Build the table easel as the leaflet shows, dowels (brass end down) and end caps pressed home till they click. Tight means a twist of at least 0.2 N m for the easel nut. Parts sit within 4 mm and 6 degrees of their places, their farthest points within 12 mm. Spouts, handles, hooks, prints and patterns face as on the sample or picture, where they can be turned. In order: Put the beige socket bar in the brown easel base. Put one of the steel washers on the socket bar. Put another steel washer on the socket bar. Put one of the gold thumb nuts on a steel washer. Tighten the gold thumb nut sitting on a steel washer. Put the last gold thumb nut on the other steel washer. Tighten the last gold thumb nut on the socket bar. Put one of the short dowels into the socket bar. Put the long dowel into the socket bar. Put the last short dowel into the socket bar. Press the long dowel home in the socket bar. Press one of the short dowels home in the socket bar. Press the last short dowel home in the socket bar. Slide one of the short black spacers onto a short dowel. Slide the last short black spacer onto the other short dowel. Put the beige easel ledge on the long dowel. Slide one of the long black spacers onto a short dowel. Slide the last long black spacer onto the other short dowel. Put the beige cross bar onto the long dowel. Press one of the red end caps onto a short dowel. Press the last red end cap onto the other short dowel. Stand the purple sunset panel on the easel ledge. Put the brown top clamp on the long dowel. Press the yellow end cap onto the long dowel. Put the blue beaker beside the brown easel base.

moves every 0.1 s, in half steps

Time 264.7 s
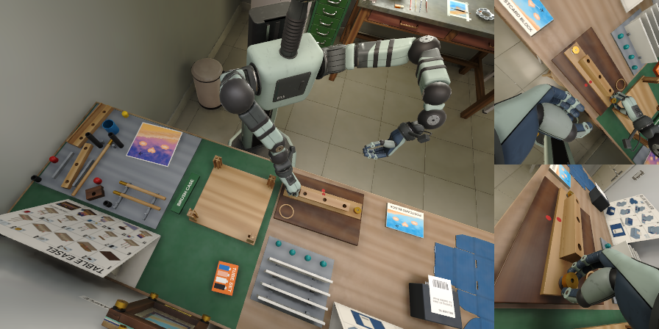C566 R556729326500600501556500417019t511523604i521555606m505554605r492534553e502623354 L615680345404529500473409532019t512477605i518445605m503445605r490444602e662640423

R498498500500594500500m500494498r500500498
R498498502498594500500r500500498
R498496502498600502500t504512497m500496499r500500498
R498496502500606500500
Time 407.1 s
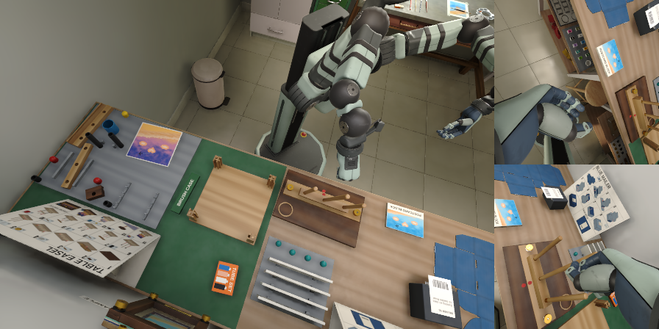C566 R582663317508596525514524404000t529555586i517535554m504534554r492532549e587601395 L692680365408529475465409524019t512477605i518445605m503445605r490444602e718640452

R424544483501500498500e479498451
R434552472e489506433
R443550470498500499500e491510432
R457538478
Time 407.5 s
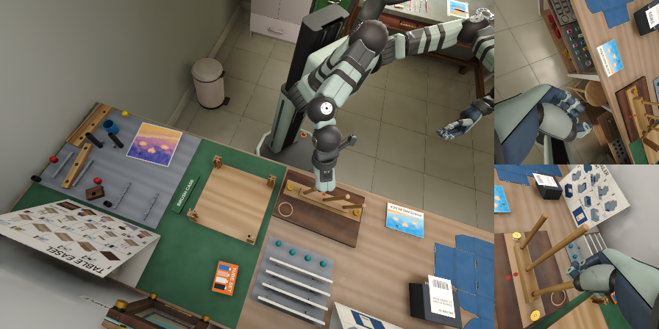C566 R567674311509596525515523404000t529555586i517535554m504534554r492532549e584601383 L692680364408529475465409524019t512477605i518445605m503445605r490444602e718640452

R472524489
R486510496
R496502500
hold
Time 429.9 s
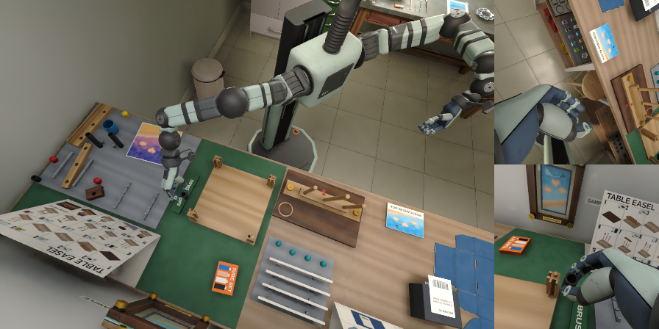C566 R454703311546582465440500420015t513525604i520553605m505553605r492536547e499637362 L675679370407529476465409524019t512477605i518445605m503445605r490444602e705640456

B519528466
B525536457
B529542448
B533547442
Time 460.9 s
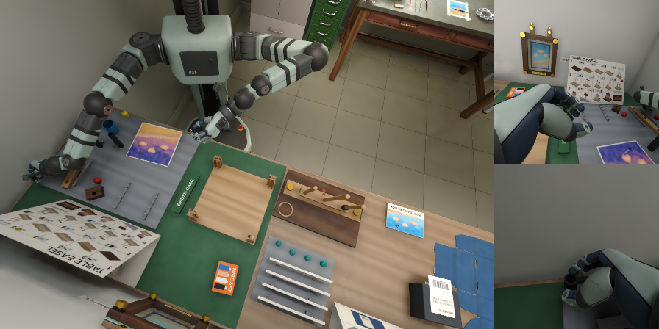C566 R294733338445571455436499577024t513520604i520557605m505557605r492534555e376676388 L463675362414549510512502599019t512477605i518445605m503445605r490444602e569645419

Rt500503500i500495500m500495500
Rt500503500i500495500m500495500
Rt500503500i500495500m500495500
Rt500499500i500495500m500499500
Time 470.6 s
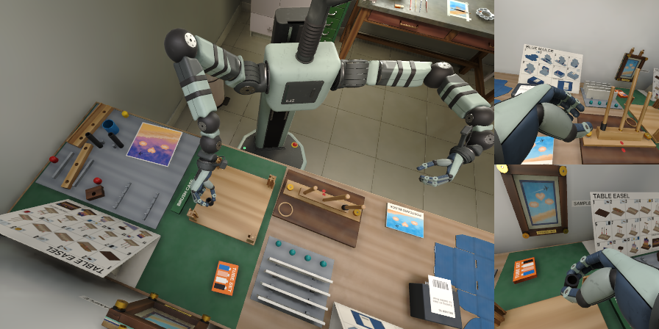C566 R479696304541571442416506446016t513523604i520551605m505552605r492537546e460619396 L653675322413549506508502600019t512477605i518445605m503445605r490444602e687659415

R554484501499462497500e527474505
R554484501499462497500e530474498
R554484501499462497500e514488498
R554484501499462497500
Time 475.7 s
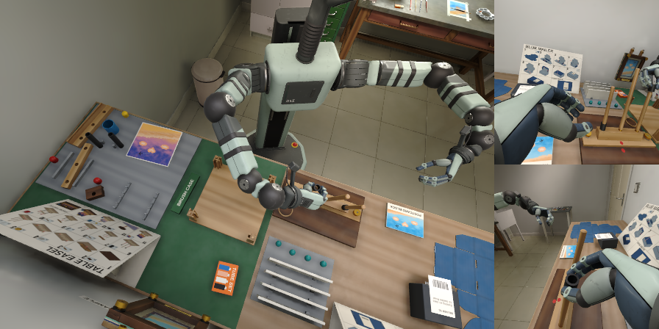C566 R565675309545563564580504440016t512523604i520551605m506553605r492537546e488636355 L653675322413549506508502600019t512477605i518445605m503445605r490444602e687659415

R499510506
R499510506
R499510506
R499508506
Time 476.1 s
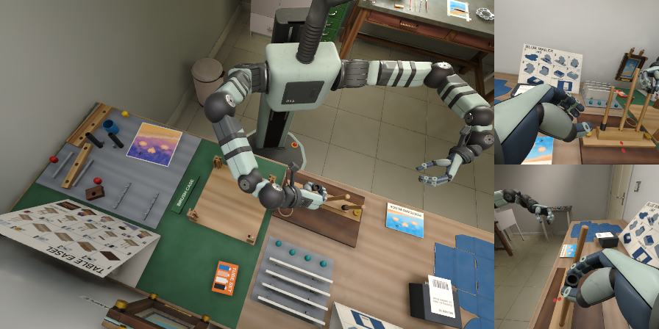C566 R565678310545563564580504440016t512524604i520551605m506553605r492537546e488636355 L653675322413549506508502600019t512477605i518445605m503445605r490444602e687659415

R498506504
R498504504i499497499m499494497
hold
hold
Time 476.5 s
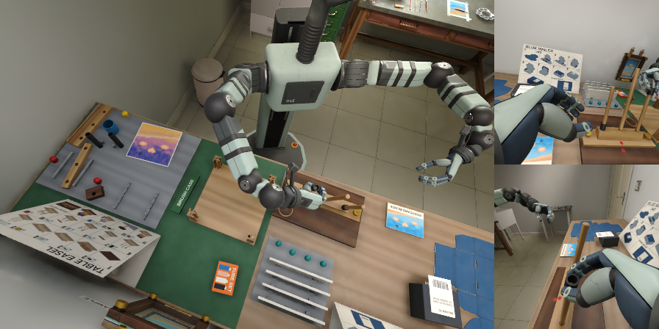C566 R566679310544563564580504440016t512523604i520551605m505553605r492537546e489636355 L653675322413549506508502600019t512477605i518445605m503445605r490444602e687659415

hold
R496502503
R497508501
R499520502
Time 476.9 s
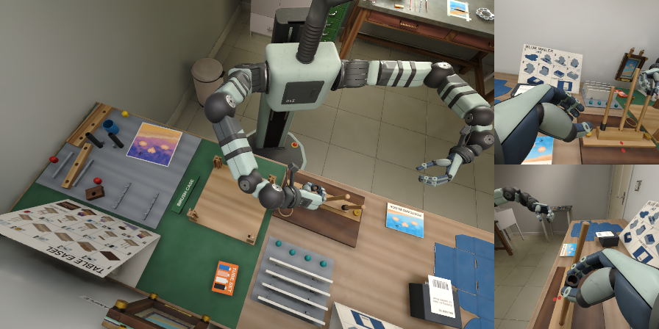C566 R566680310544563564580504440016t512523604i520551605m505553605r492537546e489637355 L653675322413549506508502600019t512477605i518445605m503445605r490444602e687659415

R500530504
R502544510
R502552514
R502560517
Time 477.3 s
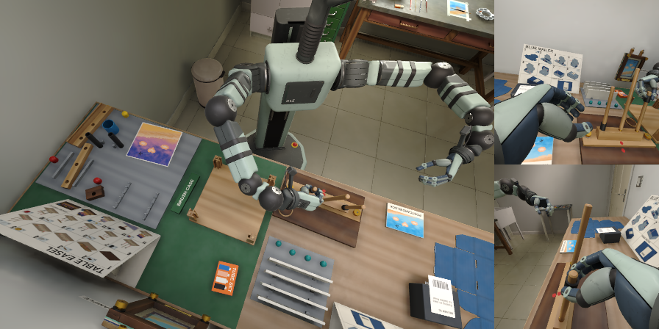C566 R566688311544563564580504440016t512523604i520551605m505553605r492537546e489639354 L653675322413549506508502600019t512477605i518445605m503445605r490444602e687659415

R504562518
R504562518
R505564521
R503564520
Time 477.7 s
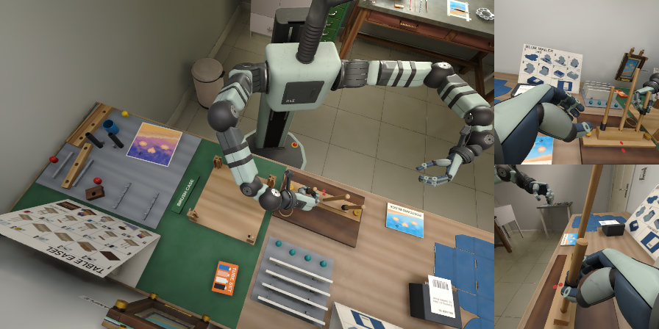C566 R567700314545562564580504440016t512523604i520551605m505553605r492537546e491642352 L653675322413549506508502600019t512477605i518445605m503445605r490444602e687659415

R504562518
R504560518
R504554518
R503542513
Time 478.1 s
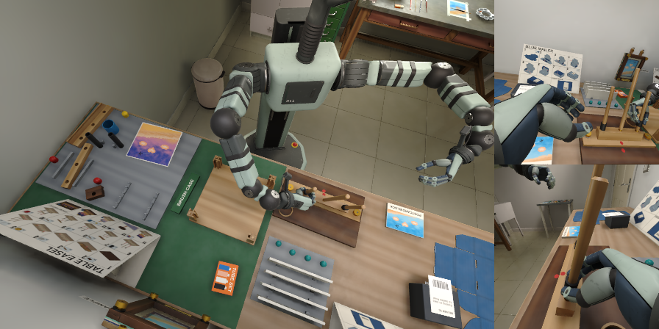C566 R569715318545562564580504440016t512523604i520551605m505553605r492537546e493647349 L653675322413549506508502600019t512477605i518445605m504445605r490444602e687659415

R502532510
R501520507
R499510506
hold
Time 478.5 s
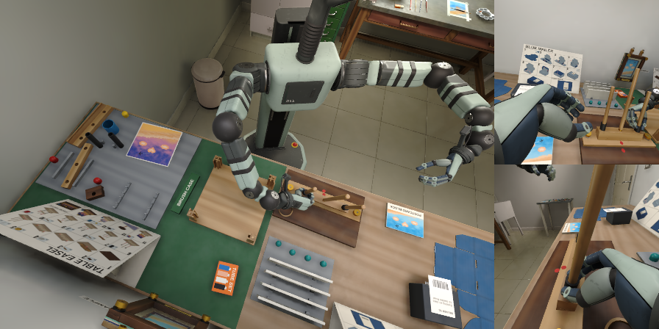C566 R570720319544562564580504440016t512523604i520551605m505553605r492537546e494650348 L653675322413549506508502600019t512477605i518445605m504445605r490444602e687659415

hold
hold
hold
Rt499506499m500496499
Rt500502500i500499500m500499500
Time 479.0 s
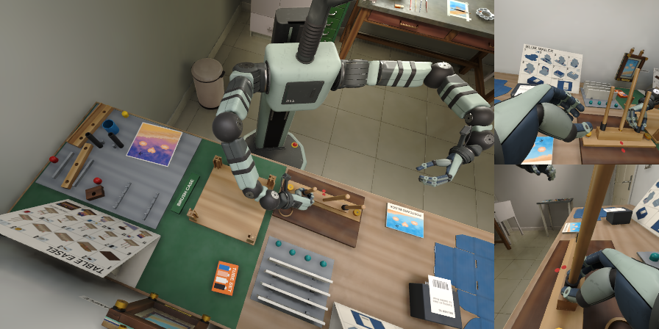C566 R570720319544563564580504440016t512523604i520551605m505553605r492537546e494650348 L653675322413549506508502600019t512477605i518445605m504445605r490444602e687659415

Rt500499500i500501500m500501500
hold
Ri500501500
Rt500499500i500501500m500501500
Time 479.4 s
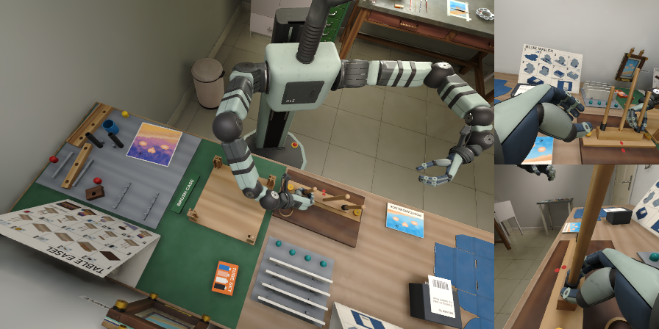C566 R570720319544563564580504440019t512522604i520552605m505554605r492537546e494649348 L653675322413549506508502600019t512477605i518445605m503445605r490444602e687659415

Rt500497500i500503500m500503500
Rt500493500i500508500m500508500r500499502
Ri500510500r500499504
Rt501496500r500499504
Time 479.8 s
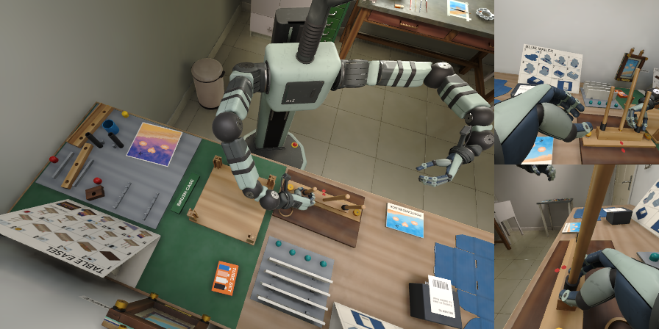C566 R570720319544563564580504440027t512518604i520557605m505559605r492536547e494649348 L653675322413549506508502600019t512477605i518445605m503445605r490444602e687659415

Rt501499500i500504500r500499505
Rr500499504
Rr500499504
R495496497r500499503
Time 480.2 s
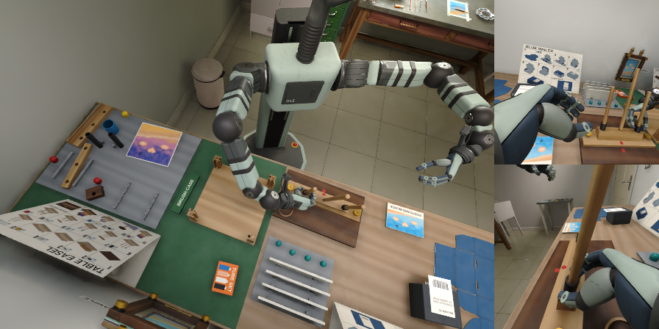C566 R570720319544562564580504440034t513516604i520563605m505562605r492534553e494649348 L653675322413549506508502600019t512477605i518445605m503445605r490444602e687659415

R491490491
R484480483
R477472475
R469468473
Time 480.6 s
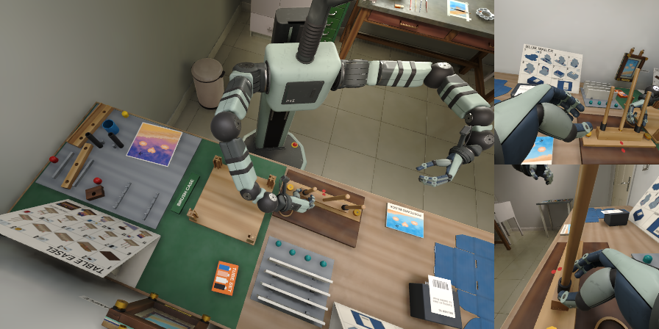C566 R567716316545563564580504440034t513516604i520563605m505562605r492534555e492649349 L653675322413549506508502600019t512477605i518445605m503445605r490444602e687659415

R464468474
R456466480
R451466486
R446464499
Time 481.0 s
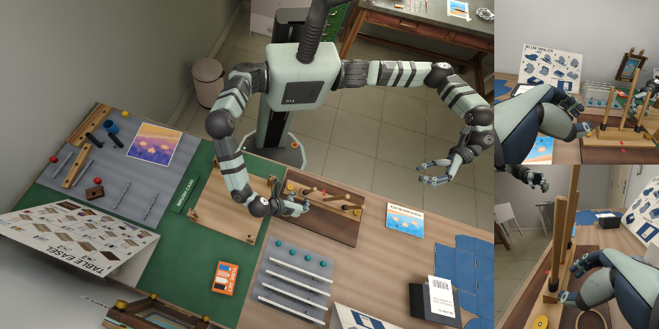C566 R558710311545563564580504440034t513516604i520563605m505562605r492534555e487649350 L653675322413549506508502600019t512477605i518445605m503445605r490444602e687659415

R445462519
R449460546
R457460570
R480468582
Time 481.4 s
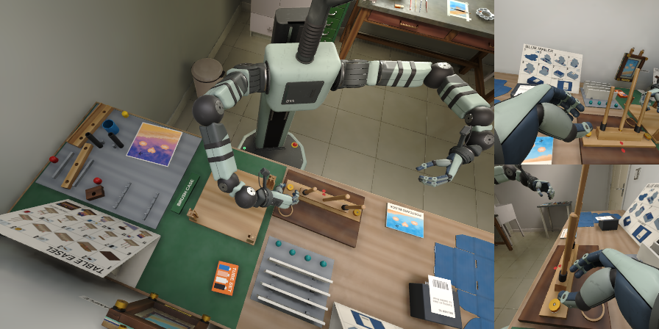C566 R548702319545563564580504440034t513516604i520563605m505562605r492534555e479639358 L653675322413549506508502600019t512477605i518445605m503445605r490444602e687659415

R505478586
R529490583
R546498576
R553510554
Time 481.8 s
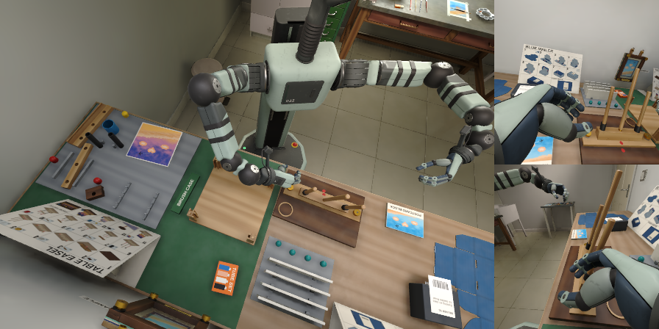C566 R553699336545563564580504440034t513516604i520563605m505562605r492534555e479628365 L653675322413549506508502600019t512477605i518445605m503445605r490444602e687659415

R552518529
R542520506
R528518494
R513510493
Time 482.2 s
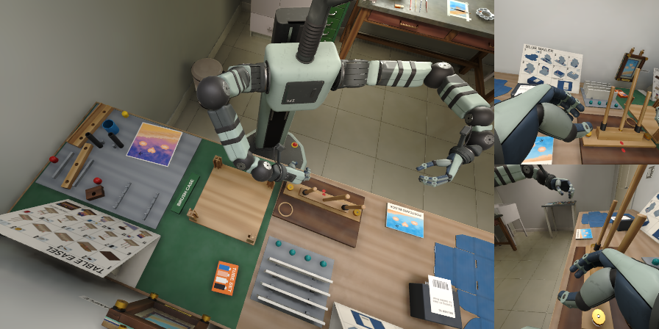C566 R562703338544563564580504440034t513516604i520563605m505562605r492534555e485629362 L653676322413549506508502600019t512477605i518445605m503445605r490444602e687659415

hold
hold
hold
R499492502e497500496 L499490502e499496493
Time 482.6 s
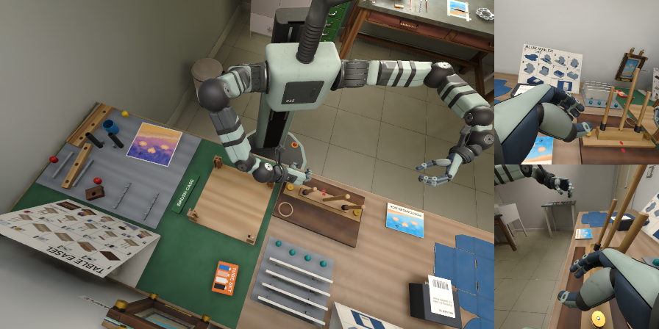C566 R563704338544563564580504440034t513516604i520563605m505562605r492534555e485629361 L653675322413549506508502600019t512477605i518445605m503445605r490444602e687659415

R499480502e499486497 L499478502e499484493
R497464501e501470498 L496464503e498466495
R496452503e500458500 L496450503e498456495
R498444504e499454502 L496444503e498450495
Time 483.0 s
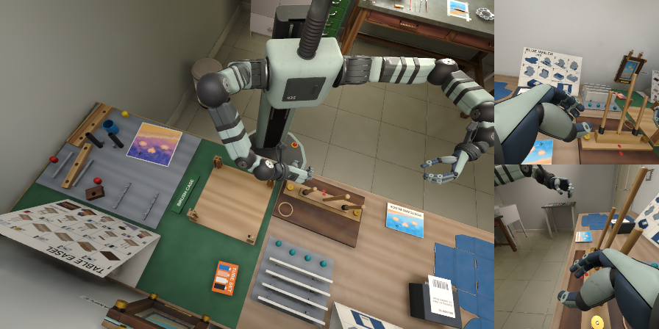C566 R563697338544563564580504440034t513516604i520563605m505562605r492534555e485623361 L653668322413549506508502600019t512477605i518445605m503445605r490444602e687654414

R498450504e501458498 L498450504e498452495
R497456501e502460496 L498454504e498456495
R497456501e502460496 L499454502e498454495
R499456502e502460496 L497456501e499454497
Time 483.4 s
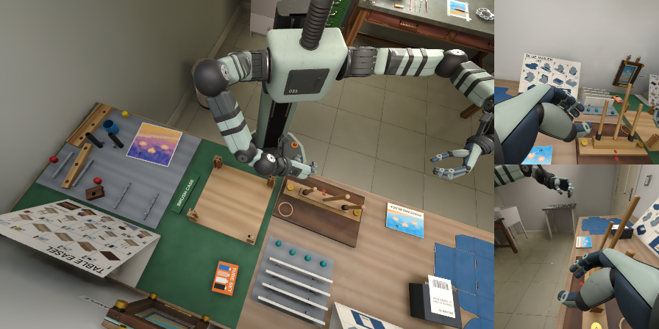C566 R563687338544563564580504440034t513516604i520563605m505562605r492534555e484613362 L653658322413549506508502600019t512477605i518445605m503445605r490444602e687644414

R498456504e502460496 L496456503e499454497
R496454503e502458496 L496454503e500454496
R496456503e502460496 L498454504e500454496
R497466501e504466493 L498464504e499458497
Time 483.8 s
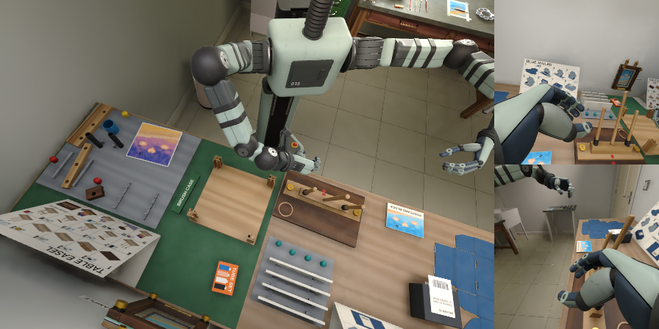C566 R563678338544563564580504440034t513516604i520563605m505562605r492534555e484604362 L653650322413549506508502600019t512477605i518445605m504445605r490444602e687635414

R499482502e505480491 L496480503e499472497
Re503494495 L497492501
hold
hold
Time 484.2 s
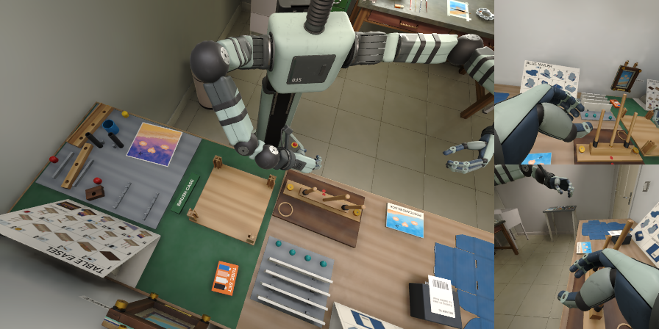C566 R563675338544563564580504440034t513516604i520563605m505562605r492534555e485601361 L653647322413549506508502600019t512477605i518445605m503445605r490444602e687631415

R496496503
hold
B499497500
B495488500
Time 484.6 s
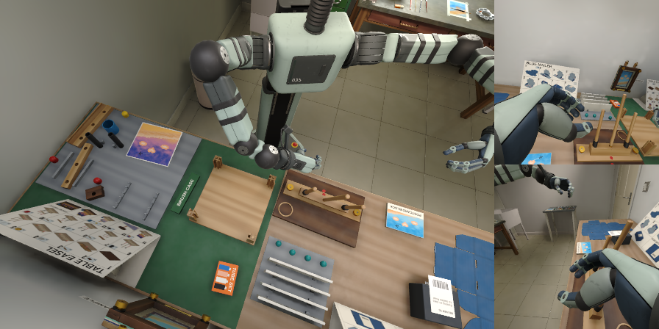C566 R563675338544563564580504440034t513516604i520563605m505562605r492534555e484601361 L653647322413549506508502600019t512477605i518445605m503445605r490444602e687631415

B489475501
B483463501
R485496508499500497500 B479453501
B476447500
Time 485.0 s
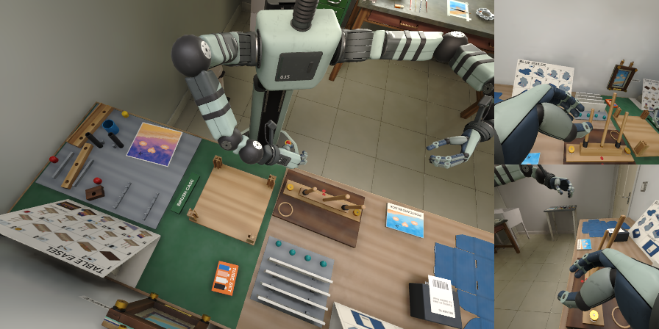C566 R549675343544563564580504441034t513516604i520563605m505562605r492534555e469601367 L638647327413549506508502600019t512477605i518445605m503445605r490444602e673631420

B475443501
B475444501
B477447501
B479454500
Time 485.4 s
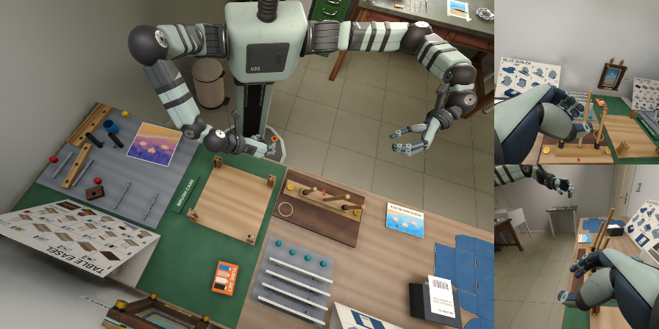C566 R524675352544562564580504441034t513516604i520563605m505562605r492534555e446601374 L613646336413549506508502600019t512477605i518445605m503445605r490444602e648631429

B483463500
B489475500
B495487500
hold
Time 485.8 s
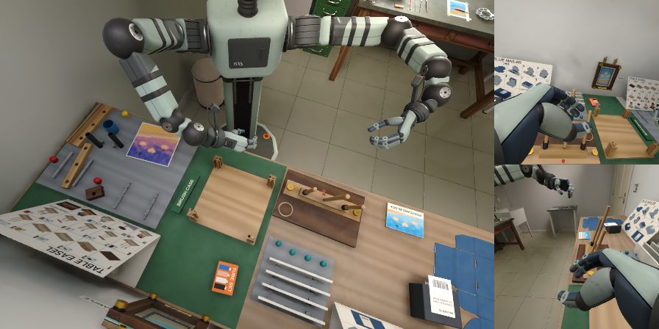C566 R510675356545562564580503441034t513516604i520563605m505562605r492534555e433601378 L600646340413550506508502600019t512477605i518445605m503445605r490444602e636631433

hold
hold
hold
hold
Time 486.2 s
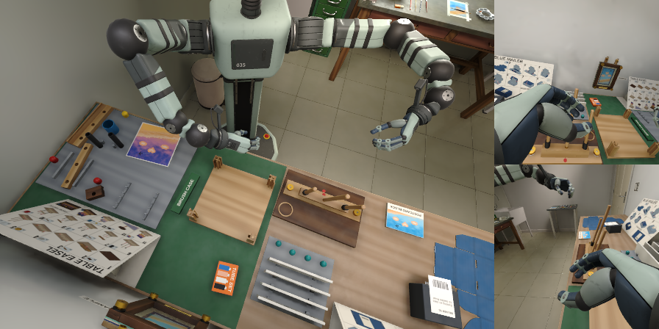C566 R513675355544563564580504441034t513516604i520563605m505562605r492534555e434601378 L603647340413549506508502600019t512477605i518445605m503445605r490444602e636631433

hold
hold
hold
hold
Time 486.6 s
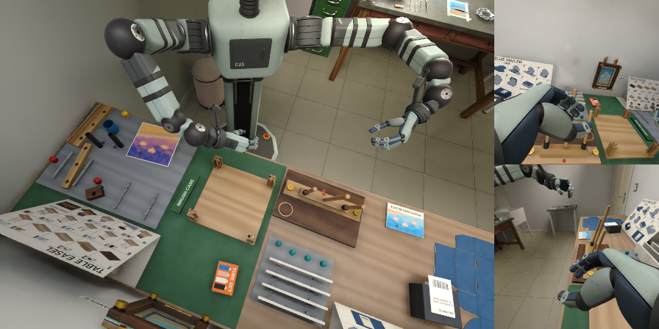C566 R512675356544562564580504441034t513516604i520563605m505562605r492534555e434601378 L602647340413549506508502600019t512477605i518445605m503445605r490444602e636631433

hold
hold
Rt500496501i500505501m500503500r500500502
Rt500488501i499515501m500511501r499500516
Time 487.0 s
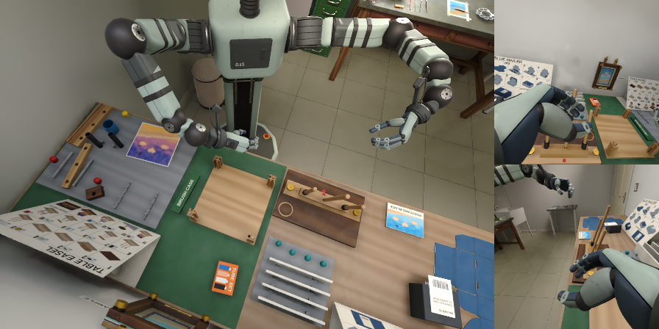C566 R512675356544562564580504441034t513516604i520563605m505562605r492534555e434601378 L602647340413549506508502600019t512477605i518445605m503445605r490444602e636631433

Rt500479500i498521500m499520501r498513537
Rt500478499i498521498m499523500r497539545
Rt500484498m499518499r499551532
Rr499545512
